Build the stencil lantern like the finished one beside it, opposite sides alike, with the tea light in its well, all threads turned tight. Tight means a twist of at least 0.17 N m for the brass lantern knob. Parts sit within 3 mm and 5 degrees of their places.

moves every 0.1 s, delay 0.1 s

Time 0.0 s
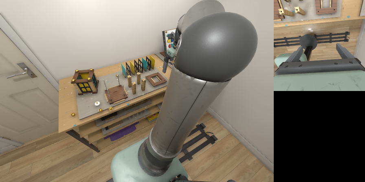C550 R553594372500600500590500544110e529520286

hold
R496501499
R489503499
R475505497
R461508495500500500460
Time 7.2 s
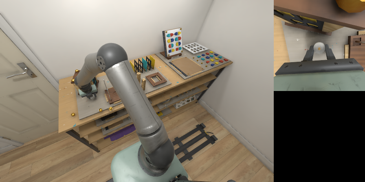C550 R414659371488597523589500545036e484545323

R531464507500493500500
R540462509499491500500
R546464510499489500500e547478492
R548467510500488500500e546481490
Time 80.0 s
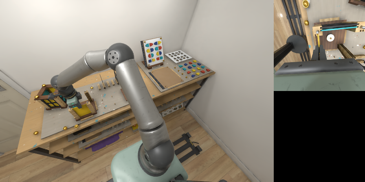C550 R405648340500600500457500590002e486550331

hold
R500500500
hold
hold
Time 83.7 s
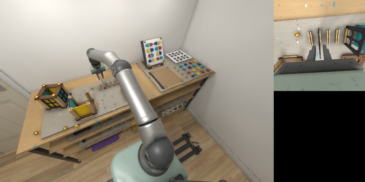C550 R423652415500600500590500545022e482578349

hold
R500499500500500500500
hold
R500500500
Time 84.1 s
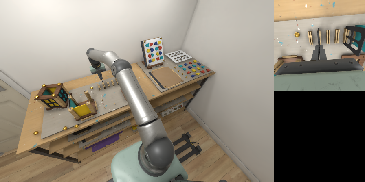C550 R423652415500600500590500545002e483577349

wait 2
R500493500
R500484500e502497500
R500470500e502493498
R500458498500499500500
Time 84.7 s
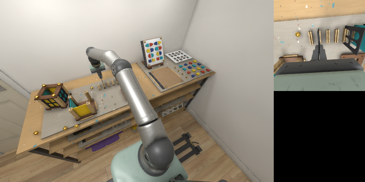C550 R423649415500600500589500545002e483577349

R497450489499491501500
R493450478498482502500
R489456464497473503500
R486463451496466504500
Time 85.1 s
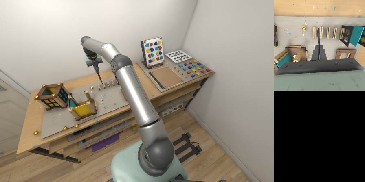C550 R421629410498600499582502557002e484568345

R485470444495463504500
R485474442494462503500
R484478440494461502500e505484488
R484481438494461501500e502488490
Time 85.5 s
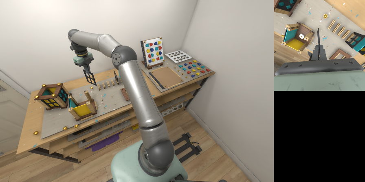C550 R414613383496599489534512593002e490553336

R485484438493462500500
R485488439493463500500
R486496443494468499500
R488505451496475499500
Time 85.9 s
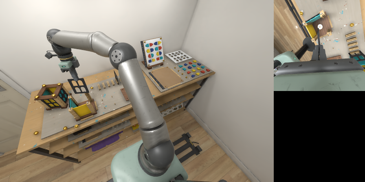C550 R407607356505598480478521595002e487550331

R492517467497484499500
R496523483498492500500
R498520494
R500512499
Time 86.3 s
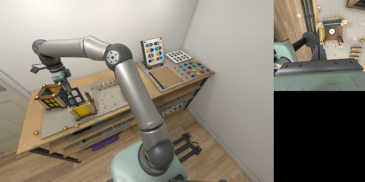C550 R404614344510597478459524588002e485551331

R500506500
R500502501
hold
hold
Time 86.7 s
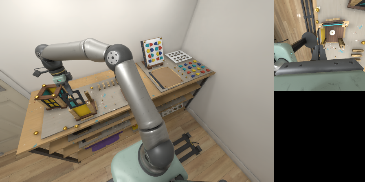C550 R404617344510597478459524588002e485551332

R501505501
R501510501500500499500
R501509500
R499505500
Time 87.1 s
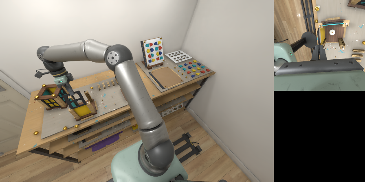C550 R405620344511597478459525588002e485552332

R499502502
R498502503501500500500
R498501503503500501500
R499501501504500502500
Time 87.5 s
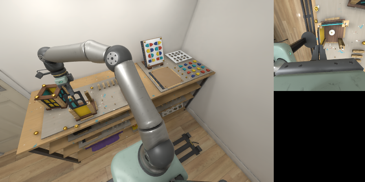C550 R404621345511597478459524588002e484553332

R502500496507500503500
R504500491510500505500
R506499488512500506500
R506499488511500505500e517478482
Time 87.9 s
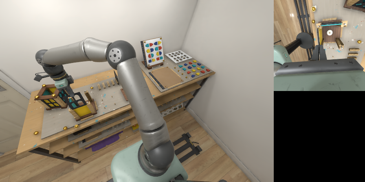C550 R405621342505599490457511590002e488547329

R504499492507500503500e510488489
hold
hold
hold
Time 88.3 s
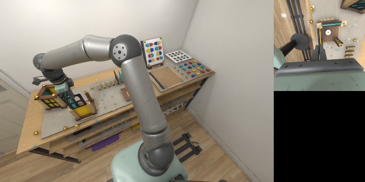C550 R407620339501600498457502590002e492541323

hold
hold
R501510499501501500500
R501521498502501501500
R501532498
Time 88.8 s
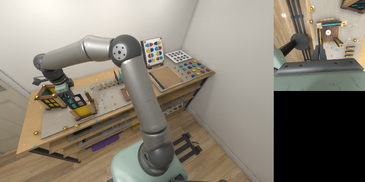C550 R407623339501600499458501591002e492541324

R501540500
R500541501
R500536500
R500524499
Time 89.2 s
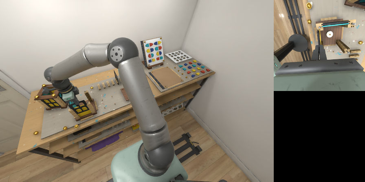C550 R407638339501600500458500591002e489544327

R500513500
R500505500
hold
hold
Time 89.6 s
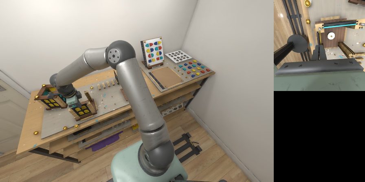C550 R407645339500600500458500591002e487547328

hold
hold
R500500500500500500512
hold
hold
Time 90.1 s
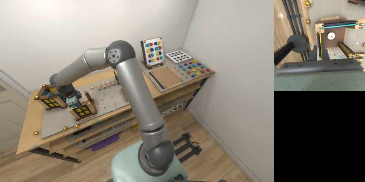C550 R407645339500600500458500591014e487547328

hold
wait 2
R500492500
R502485503
R510481513500503500500
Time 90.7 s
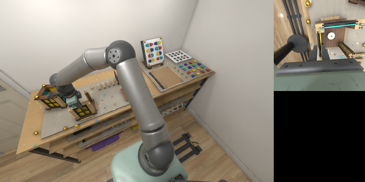C550 R407644339500600500458500591014e488546328

R519481525500508500508e519493502
R529485539500514500500
R536491549500519500500
R538496553500523500500
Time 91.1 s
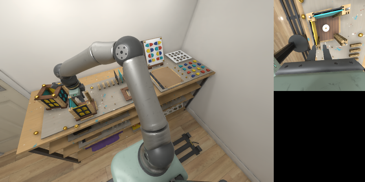C550 R417636352500600500473500596022e498542329

R539498553500525500500
R540500553500526500500
R540501554500526500500
R539501554500526500500e515509514
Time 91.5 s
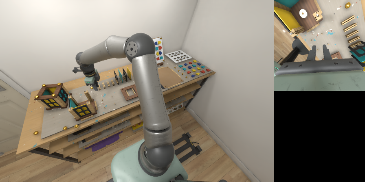C550 R432635373500600500506500600022e505542331

R539501553500526499500e514511516
R539501553500526500500
R539501553500526500500
R540501554501526500500
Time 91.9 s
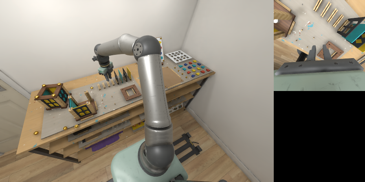C550 R449635397500600499544501590022e511547337

R539501554501526500500
R539502553500526500500
R538505553500524499500
R536508549501520499500
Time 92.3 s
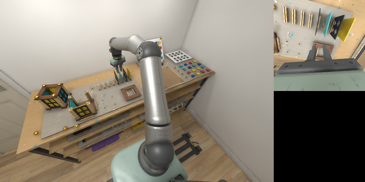C550 R467636420500600499576501565022e513556346

R532511543501515500500
R524515532500509500500
R515519521500504500500
R506517510
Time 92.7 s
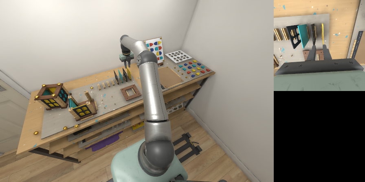C550 R481641439500600499589501545022e513572355

R502511503
R500506501
R500502500
hold
